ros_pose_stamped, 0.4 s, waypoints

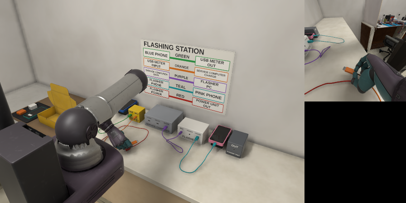R 449 144 965, 50 -32 -81, -53 -85 1, 0, tips 18 39 106, 19 55 108, 6 45 64, -10 42 57, -22 42 52. Base. Camera -258 -480 1723, 73 50 -47, 56 -83 -2
pose: {position: {x: 0.4494, y: 0.1438, z: 0.9648}, orientation: {x: 0.914, y: -0.260, z: 0.298, w: 0.089}}
gripper: {position: 0.0000}
thumb: {thumb_x: 0.0176, thumb_y: 0.0393, thumb_z: 0.1062}
index: {index_x: 0.0187, index_y: 0.0548, index_z: 0.1080}
middle: {middle_x: 0.0064, middle_y: 0.0446, middle_z: 0.0639}
ring: {ring_x: -0.0103, ring_y: 0.0417, ring_z: 0.0571}
little: {little_x: -0.0216, little_y: 0.0418, little_z: 0.0517}
base: {forward: 0.0000, left: 0.0000, turn_left: 0.000}

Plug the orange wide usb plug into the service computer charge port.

pose: {position: {x: 0.5388, y: 0.1691, z: 0.9744}, orientation: {x: 0.938, y: -0.106, z: 0.325, w: 0.061}}
gripper: {position: 0.0005}
thumb: {thumb_x: 0.0181, thumb_y: 0.0448, thumb_z: 0.1027}
index: {index_x: 0.0197, index_y: 0.0494, index_z: 0.1055}
middle: {middle_x: 0.0064, middle_y: 0.0446, middle_z: 0.0633}
ring: {ring_x: -0.0103, ring_y: 0.0427, ring_z: 0.0561}
little: {little_x: -0.0209, little_y: 0.0410, little_z: 0.0522}
